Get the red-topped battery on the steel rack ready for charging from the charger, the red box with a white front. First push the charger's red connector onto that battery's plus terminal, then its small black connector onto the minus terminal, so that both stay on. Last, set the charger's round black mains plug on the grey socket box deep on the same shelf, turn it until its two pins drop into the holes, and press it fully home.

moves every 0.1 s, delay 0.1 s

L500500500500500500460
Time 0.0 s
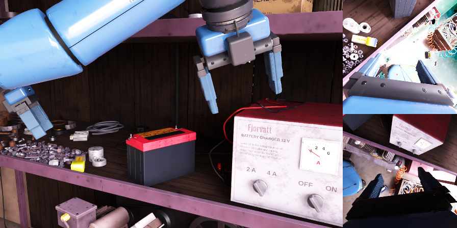C512 R531523371529587539595469500094e444507334 L415559447546588505521494402094e319515405

L505499501503503500460
L514498502507508499460
L524497503511514499500
L532496504515518499500
L538495505518521499460
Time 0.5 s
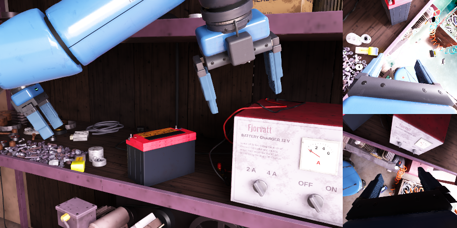C512 R531523371529587539595469500094e444507334 L425557448549587510502511401070e323518412

L540495505520522500462
L540495505521522501500
L539495505521521502500
L539495505521521503500
L539494505522521504500
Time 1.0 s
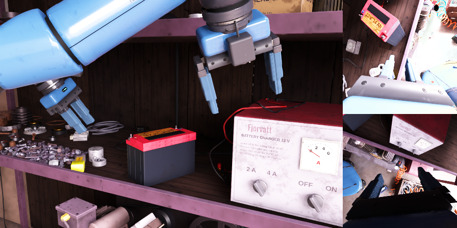C512 R531523371529587539595469500094e444507334 L447555451553582523462546420032e339523422

L538494505522520505500
L537495505522519506500
L537495505522519507500
L537495505522519508500
L536495505522518509500
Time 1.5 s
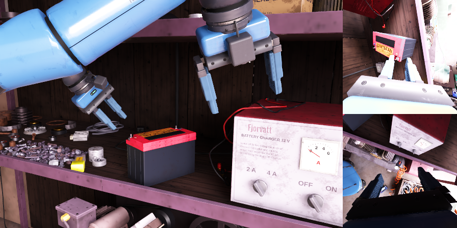C512 R531523371529587539595469500094e444507334 L466553454554577535435564459032e355525425

L535494505522517510500
L536494505522517512500
L536495505522516513500
L536495505522516514500
L536495505521515514500
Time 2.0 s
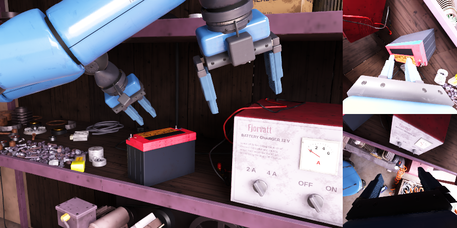C512 R531523371529587539595469500094e444507334 L486550457551571550416553510032e375522426

L535494505521515515500
L535494505520514517500
L532495504518512516500
L527496503515511514500
L521497503512508512500
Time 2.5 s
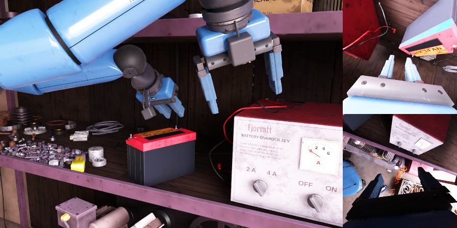C512 R531524371529587539595469500094e444507334 L505548459545564562413516547032e397514424

R499499500 L515497502509506509500
L509497501505504505500
hold
hold
hold
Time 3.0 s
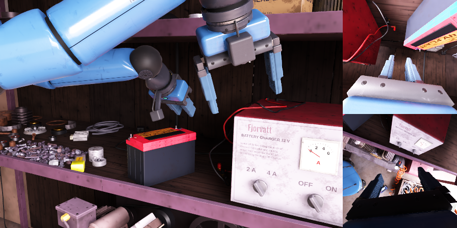C512 R531523371529587539595469500094e444507334 L511547460543562566416500554032e406509424

hold
R500500500
R500501500
R500503500e500503500 Le500503500
R500504500e500505500
R500505500e500506500 Le500506500
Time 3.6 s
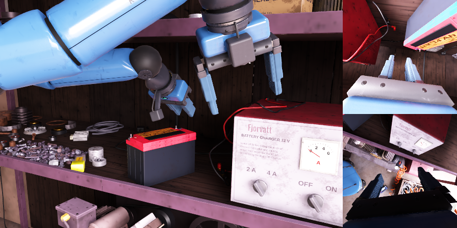C512 R531524371529587539595469500094e443507334 L511547460543562566416500554032e406509424

R500506500e500507500 Le501507500
R499508500e500509500 Le501508500
R499509500e500510500 L500499500e501509500
R500510500e500511500 Le501510500
R500511500e500512500 Le501512500
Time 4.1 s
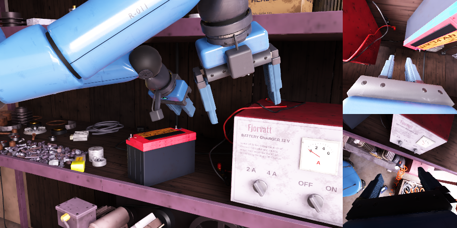C512 R531528371529587539595469500094e443511334 L511547460543562566416500554032e406513424

R500512500e500513500 L500499500e501513500
R500514500e500514500 Le502513500
R500515500e500516500 Le502514500
R499516500e500517500 Le502515500
R499517500e500518500 Le503516500
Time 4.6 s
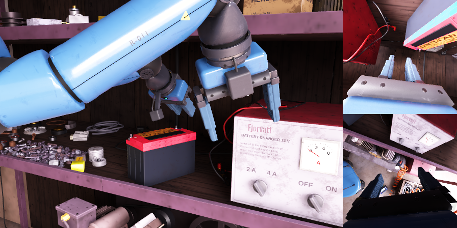C512 R531536371529587539595469500094e443519334 L511547460543562566416500554032e407521424

R500518500e500519500 Le503516500
R500518500e500519500 Le504517500
R500519500e500520500 Le505517500
R500520500e500521500 L500499500e505517500
R500521500e500521500 Le505517500
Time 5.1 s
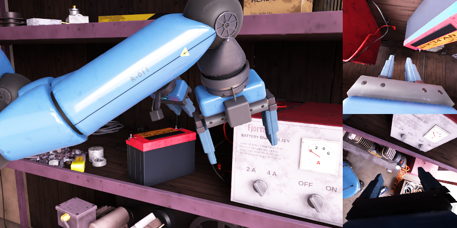C512 R531546371529587539595469500094e443529334 L511547460543562566416500554032e408530423

R500521500e500521500 Le506516500
R499521500e499521500 Le506516500
R499522499e499521500 Le506515500
R500523500e499521500 Le506515500
R500523500e499521500 Le507515500
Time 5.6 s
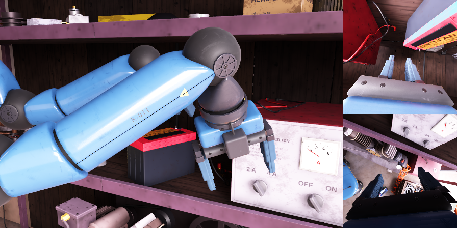C512 R531558371529587539595469500094e443541334 L511546460543562566416500554032e411539423

R500522500e499521500 Le507515500
R500521500e500521500 Le507514500
R499520500e500521500 Le507514500
R499520500e500521500 Le508514500
R500520500e500521500 Le508513499
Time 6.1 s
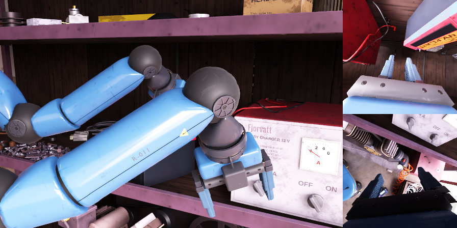C512 R531571371529587539595469500094e443552334 L511547460543562566416500554032e415547423

R500520500e500520500 Le508513499
R500519500e500520500 Le508512500
R499519500e500520500 Le508512500
R499519500e500520500 Le508512500
R500520500e500520500 Le508511500
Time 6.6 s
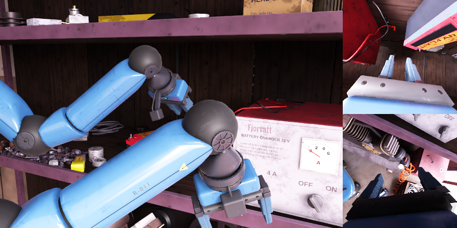C512 R531582371529587539595469500094e443564334 L511546460543562566416500554032e419554423

R500520500e500520500 Le508511499
R500519499e500520500 L500500500e508511499
R500518499e500520500 Le508511499
R500517500e501520500 Le509510500
R500516500e501520500 Le509510500
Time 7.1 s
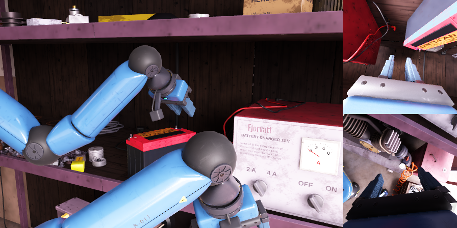C512 R531593371529587539595469500094e443575333 L511547460543562566416500554032e424561423

R499516500e501520500 Le509510499
R500515500e501517500 Le507508500
R500513500e500514500 Le506506500
R500512500e500513500 Le505506500
R499512500e500512500 Le505505500
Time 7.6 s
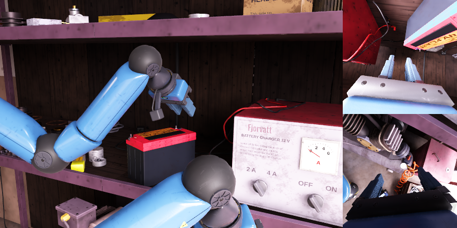C512 R531601371529587539595469500094e444584334 L511546460543562566416500554032e428565423

R500510500e500510500 Le504505500
R500509500e500509500 L500501500e503504500
R500508500e500508500 Le503504500
R499506500e500506500
R499505500e500505500
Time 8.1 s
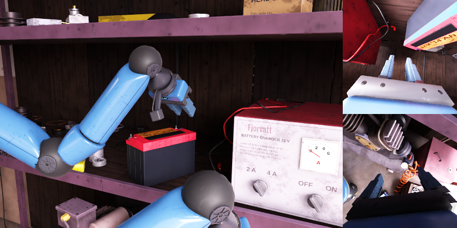C512 R531607371529587539595469500094e444590334 L511547460543562566416500554032e430568423

R500504500
hold
hold
hold
L506506505
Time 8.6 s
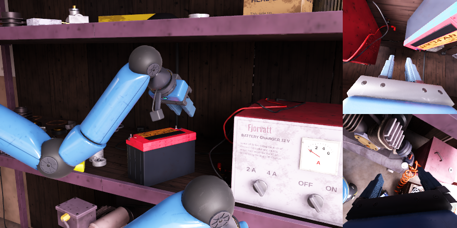C512 R531608371529587539595469500094e444591334 L511547460543562566416500554032e431568423

L514513511501499500500
L521520517501498500500
L526524520500498499500
L529526522500498499500
L530527524501498499500
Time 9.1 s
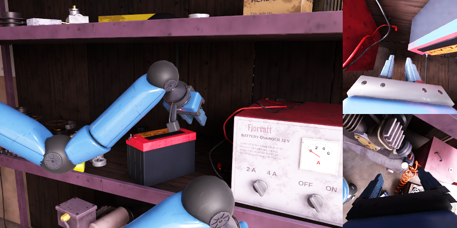C512 R531608371529587539595469500094e443591334 L522556468541561568414500552032e432567426

L528529525501498499500
L524529526
L519526525500499500500
L514522522501499499500
L509516517501499499500
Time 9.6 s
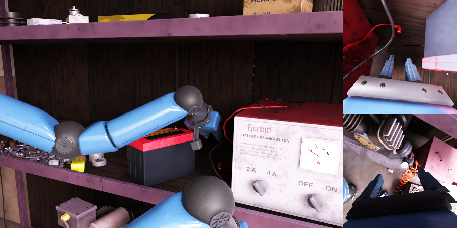C512 R531608371529587539595469500094e443591334 L535571482538560570412499548032e436559433

L506511512
L503505506
hold
L500500500
hold
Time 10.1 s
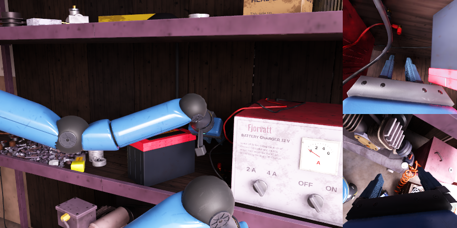C512 R531608371529587539595469500094e443591334 L537576486538559571412500548032e437557435

hold
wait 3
L501509499
L502518499
L502523499
L503523499
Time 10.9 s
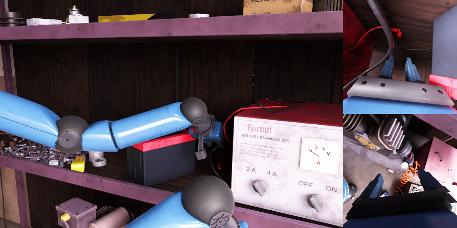C512 R531608371529587539595469500094e443591334 L538581486538559571412500548032e437557435

L504520499
L505516499
L504515499
L504513500
L504512501
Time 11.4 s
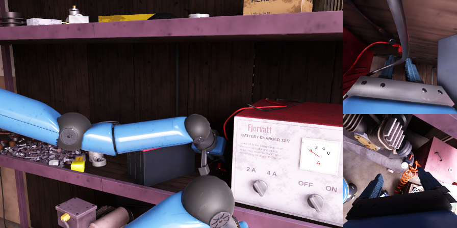C512 R531608371529587539595469500094e443591334 L540591486538559571412500548032e438553435

L502511501
L500507501
hold
L500499500
hold
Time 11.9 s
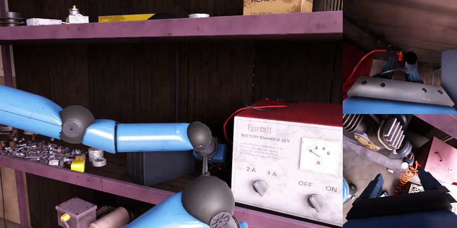C512 R531609371529587539595469500094e443591334 L541595486538559571412500548032e440550435

hold
hold
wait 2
L500500500500500500468
hold
hold
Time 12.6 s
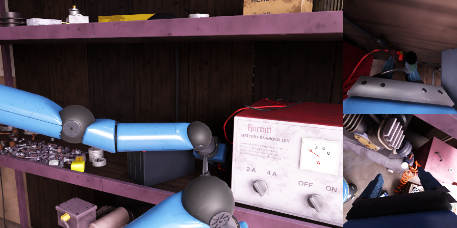C512 R531608371529587539595469500094e443591334 L541595486538559571412500548032e440549435

hold
hold
hold
hold
hold
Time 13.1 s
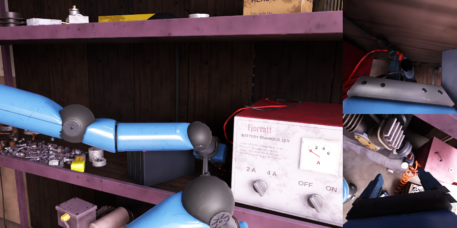C512 R531608371529587539595469500094e443591334 L541595486538559571412500548011e440549435

L499488500
L499476500
L499464500
L499457499
L498451497
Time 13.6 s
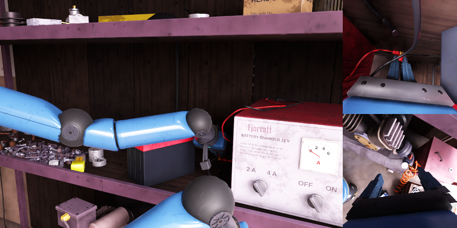C512 R531609371529587539595469500094e443591334 L541583486538559571412500548011e439552435

L496449495500501500500
L493449494
L489453493500501500500
L478465492500502500500
L466478492500503500500
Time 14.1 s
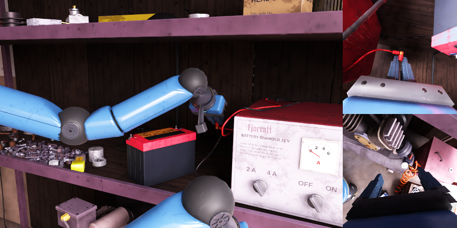C512 R531609371529587539595469500094e443591334 L537557483540559569413500550011e439551434

L457490493500504500500
L452496493500504500500
L449500494501503500500
L449501493500503501500
L450501492500504501500
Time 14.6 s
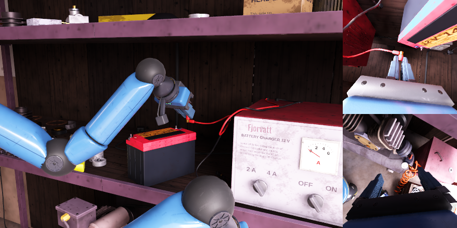C512 R531608371528587539595469500094e444591334 L512552478546559566418501557011e428571433

L451501491500504500500
L451502491500504500500
L452503491500505501500
L456503492500504501500
L462503493500503501500
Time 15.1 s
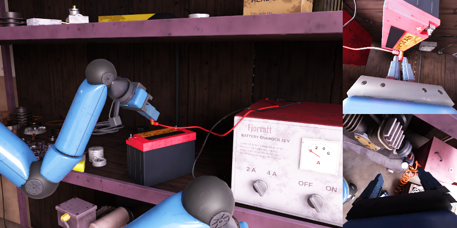C512 R531608371528587539595469500094e444591334 L485553473553559561424500565011e415586432

L469505494500503501500
L476506496500502500500
L484508499
L492509501
L497507501
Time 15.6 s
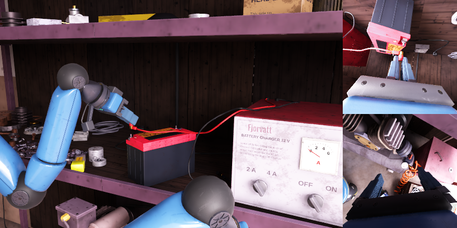C512 R531608371529587539595469500094e443591334 L472556471555559559426500568011e406593431

hold
hold
hold
hold
hold
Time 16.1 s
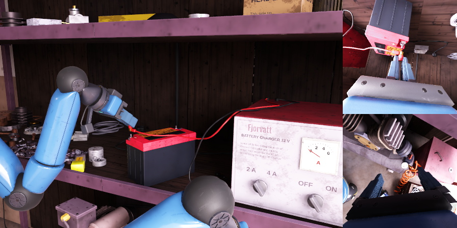C512 R531608371529587539595469500094e443591334 L471557471555559559426500568011e404594431

hold
hold
L499500499
L499502499
L500504499
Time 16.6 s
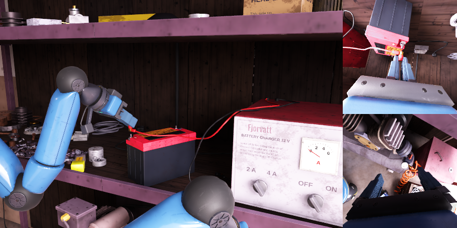C512 R531609371529587539595469500094e443591334 L471558471555559559426500568011e404594431

L500504500
L500504500
L500504500
L500505500
L499505500
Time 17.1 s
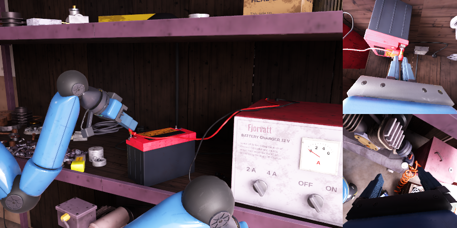C512 R531608371529587539595469500094e443591334 L471560471555559559426500568011e402596431

L499506500
L500508500
L500509500
L499508500
L500511500
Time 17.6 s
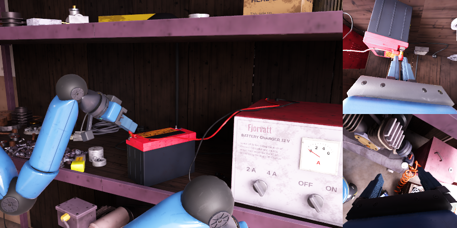C512 R531608371529587539595469500094e443591334 L471561471556558560426501568011e400597431

L500513500
L501500501500500500500
L501500501
hold
hold
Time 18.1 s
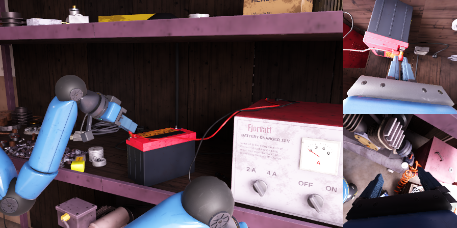C512 R531609371529587539595469500094e443591334 L471561471556557560426502568011e399598431

L501500500500500500500
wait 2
L500499500
hold
L500498500
hold
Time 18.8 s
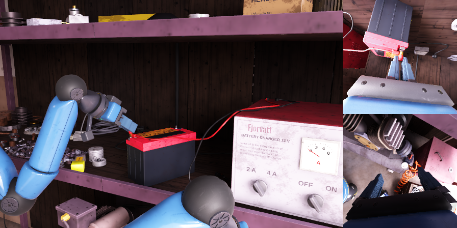C512 R531608371529587539595469500094e443591334 L471561471556557560426502568011e399597431

hold
L500500500500500500500
hold
hold
hold
L500500500500500500521
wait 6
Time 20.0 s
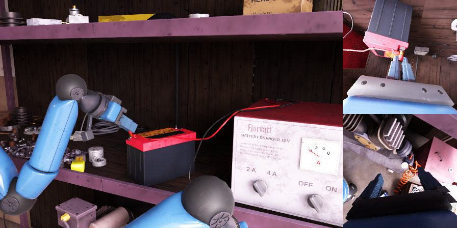C512 R531608371529587539595469500094e443591334 L471561471556558560426502568011e400597431

hold
hold
hold
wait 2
L501488501502502501500
L505478502504505503500
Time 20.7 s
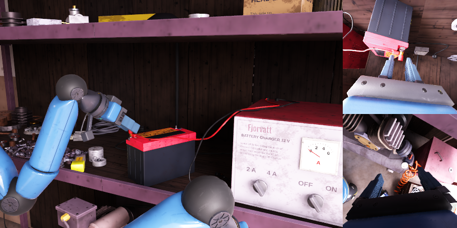C512 R531608371529587539595469500094e443591334 L471561471556558560427501568032e400597431

L513480503508510509500
L521488505513516514500
L526494507515520516500
L527496508516521517500
L527497507517521517500
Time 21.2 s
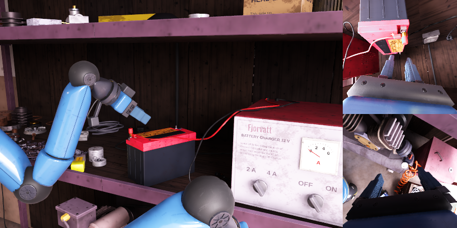C512 R531609371529587539595469500094e443591334 L482554473559558556450471582032e409591434

L526497506517521516500
L525497504517521516500
L523498503517521516500
L522499502517521516500
L521499501517521516500
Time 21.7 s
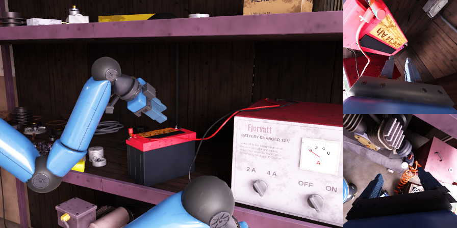C512 R531608371529587539595469500094e443591334 L496552476561560551498436577032e416584437

L521499501517521516500
L521499501517522516500
L521500501517522516500
L521500501517522515500
L521499500517522515500
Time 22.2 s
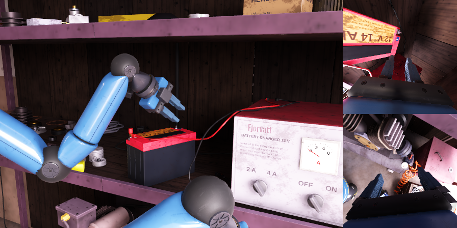C512 R531608371529587539595469500094e443591334 L508552477562564546547423544032e422578439

L521499500517522515500
L521499500517522514500
L521500501517523514500
L520502500516523514500
L519505498515523515500
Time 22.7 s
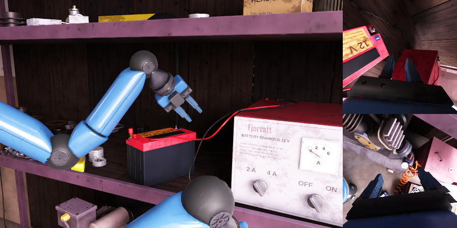C512 R531608371529587539595469500094e443591334 L521553477561568540577437488032e429569441

L519509497514523516500
L519511496513524516500
L519511495513524516500
L518511496513525515500
L518511496512525514500
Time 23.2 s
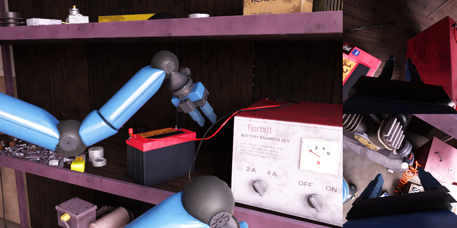C512 R531608371529587539595469500094e443591334 L530558475556576533576468444032e433561442

L517514496511525514500
L514525494509523514500
L509538492506519513500
L504542492502513511500
L500539493500508508500
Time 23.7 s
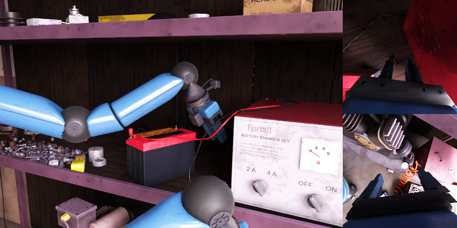C512 R531609371529587539595469500094e443591334 L538573472546585524551496414032e438552443

L499530495499505506500
L499522496499504504500
L499510498
hold
L500499500500500500500
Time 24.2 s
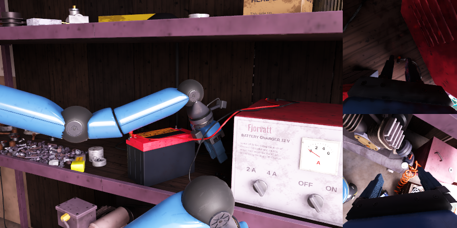C512 R531609371529587539595469500094e443591334 L538585470541589520544500410032e438552443

hold
hold
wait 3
L499511500500499501500
L498522499499498502500
L498525498499498502500
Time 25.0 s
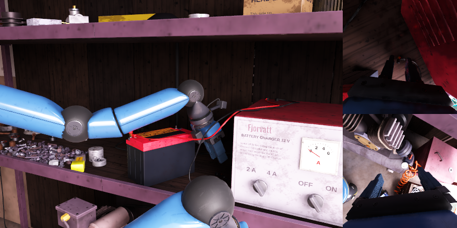C512 R531608371529587539595469500094e443591334 L538587470540589520545500411032e438552442

L499522499500499501500
L499518499500499501500
L499513500
L499506500
L499502500
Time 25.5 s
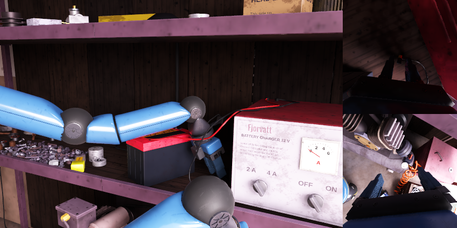C512 R531608371529587539595469500094e443591334 L537598470537591520547500412032e437553442

hold
hold
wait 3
L500500500500500500468
hold
hold
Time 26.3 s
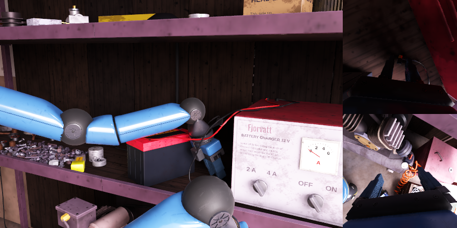C512 R531608371529587539595469500094e443591334 L537599470537591520547500412032e437553442

hold
hold
hold
hold
hold
L500488500
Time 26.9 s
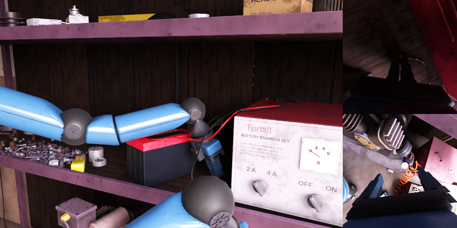C512 R531608371529587539595469500094e443591334 L537599470537591520547500412011e437553442

L500475500
L500463501500499499500
L499455503499497497500
L500450507498492493500
L500451510497487490500
